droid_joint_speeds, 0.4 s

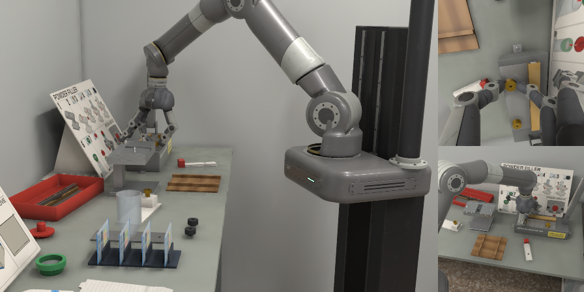R joints 48 37 -13 85 -8 66 -49, 410 -524 98, 4 -3 -100, 84 -54 5, 20, tips 0 -24 175, 30 105 172, 0 20 177, -30 106 171. Torso joints 691. Base. Camera 818 1273 493, -32 -92 -22, -94 33 2

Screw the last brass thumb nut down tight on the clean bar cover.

[0.33, 0.02, 0.44, -0.08, -0.28, 0.10, -1.65, 0.81, 0.000, -0.014, -0.001, 0.000, 0.001, -0.003, 0.000, 0.017, 0.001, 0.000, 0.004, -0.003, 0.000, 0.000, 0.000, 0.000]
